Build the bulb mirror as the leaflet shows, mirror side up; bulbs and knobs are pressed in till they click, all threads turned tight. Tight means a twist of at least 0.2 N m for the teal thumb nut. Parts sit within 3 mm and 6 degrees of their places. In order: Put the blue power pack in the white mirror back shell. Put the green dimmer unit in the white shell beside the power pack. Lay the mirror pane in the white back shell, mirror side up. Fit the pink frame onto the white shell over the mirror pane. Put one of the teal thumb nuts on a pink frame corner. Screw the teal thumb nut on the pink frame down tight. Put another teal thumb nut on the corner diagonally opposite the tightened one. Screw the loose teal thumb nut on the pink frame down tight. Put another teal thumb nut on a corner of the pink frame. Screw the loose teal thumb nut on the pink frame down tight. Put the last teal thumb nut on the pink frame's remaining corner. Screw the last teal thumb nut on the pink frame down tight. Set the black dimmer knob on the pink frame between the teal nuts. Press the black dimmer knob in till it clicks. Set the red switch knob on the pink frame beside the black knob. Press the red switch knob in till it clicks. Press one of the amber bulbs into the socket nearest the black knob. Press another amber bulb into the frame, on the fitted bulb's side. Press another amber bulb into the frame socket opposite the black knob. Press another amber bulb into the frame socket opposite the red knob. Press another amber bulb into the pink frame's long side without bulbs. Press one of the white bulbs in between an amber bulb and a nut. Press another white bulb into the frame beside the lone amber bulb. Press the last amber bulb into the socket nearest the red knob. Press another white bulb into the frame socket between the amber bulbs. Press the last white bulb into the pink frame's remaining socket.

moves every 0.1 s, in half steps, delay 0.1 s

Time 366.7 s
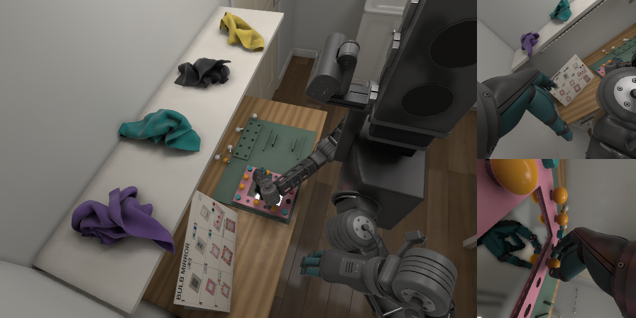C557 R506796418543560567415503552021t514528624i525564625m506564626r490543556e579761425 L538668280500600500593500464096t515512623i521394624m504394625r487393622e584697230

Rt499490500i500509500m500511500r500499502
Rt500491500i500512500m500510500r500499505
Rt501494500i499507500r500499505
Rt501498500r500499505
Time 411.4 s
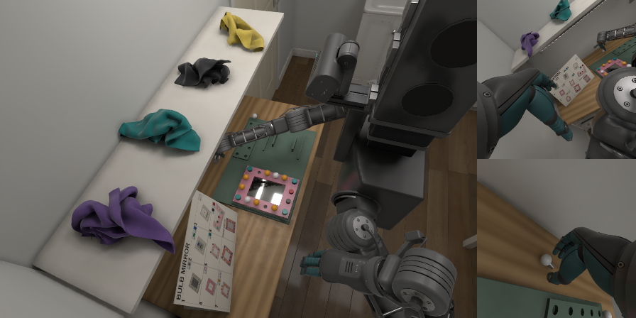C557 R442797453519597517420506559042t515518624i523576625m506575625r490540566e544735447 L538668280500600500593500464096t515512623i521394624m504394625r487393622e584697230

hold
R501500502503500501500
hold
R500500500
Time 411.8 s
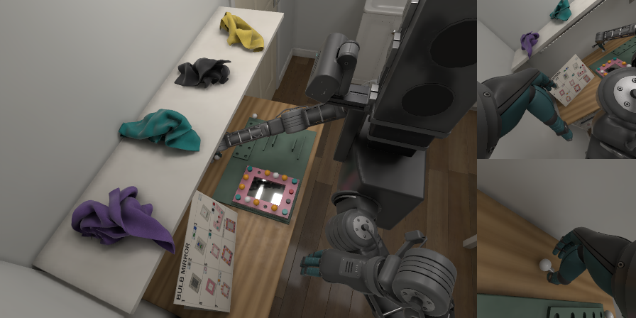C557 R440798455520597516422506562042t515518624i523576625m506575625r490540566e539731443 L538668280500600500593500464096t515512623i521394624m504394625r487393622e584697230

R500506500
R497522497
R494534496
R497536497
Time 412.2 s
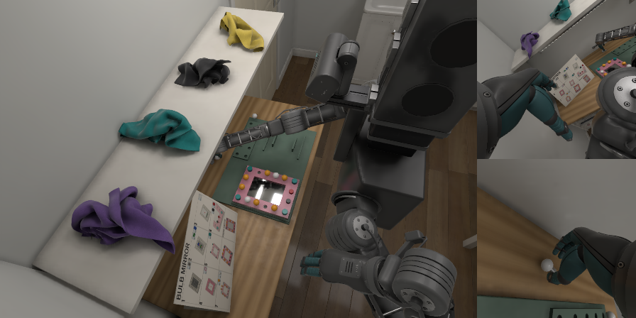C557 R440800455520597517421505562042t515518624i523576625m506575625r490540566e539730442 L538668280500600500593500464096t515512623i521394624m504394625r487393622e584697230

R499528503
hold
R500504500e498496505
Re500496506
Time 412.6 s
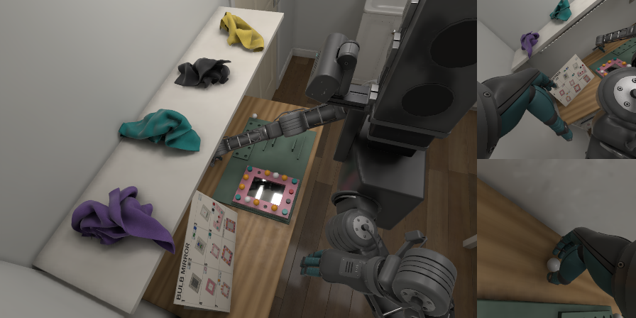C557 R440806454520597517421506562042t515518624i523576625m506575625r490540566e536729438 L538668280500600500593500464096t515512623i521394624m504394625r487393622e584697230

hold
Rt500505500i500495500m500495500
hold
Ri500495500m500495500
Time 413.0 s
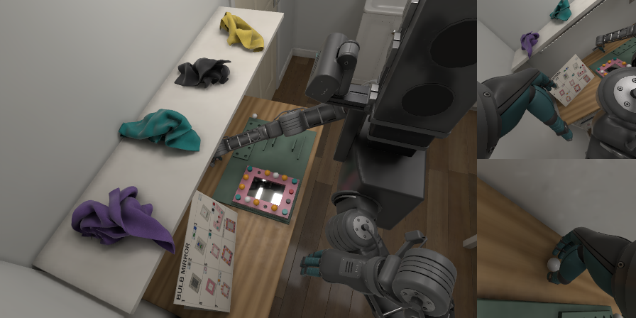C557 R440806454520597517421505562040t515519624i523575625m506574625r490540566e536728438 L538668280500600500593500464096t515512623i521394624m504394625r487393622e584697231

Rt500504500i500495500m500495500
Ri500495500m500495500
Rt500504500i500495500m500495500
Rt500504500i500495500m500495500
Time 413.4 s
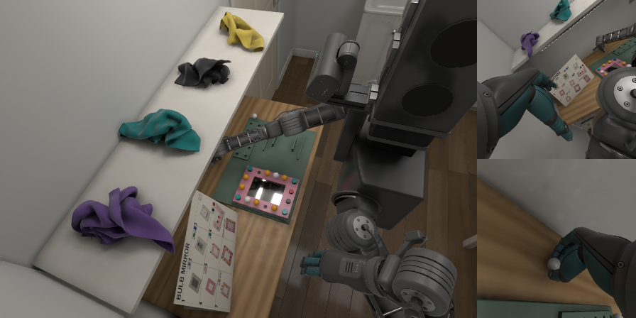C557 R440806454520597517421505562026t515525624i523567625m506566625r490540566e536729438 L538668280500600500593500464096t515512623i521394624m504394625r487393622e584697231

Rt500499500i500495500m500495500
Rt500502500i500499500m500499500
Rt501508498i500498499m500498498r500500499
Rt501515496i500497498m500496497r500500497
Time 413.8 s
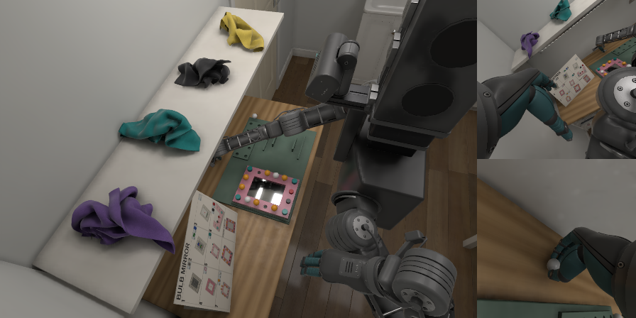C557 R440806454520597517421505562024t515524625i523564626m506564626r490540566e536728438 L538668280500600500593500464096t515512623i521394624m504394625r487393622e584697231

Rt501516496i499494498m500494497
R502496499498494501500m500493498r500500497
R506486498494478500500i499493498r500500497
R515480499489460500500
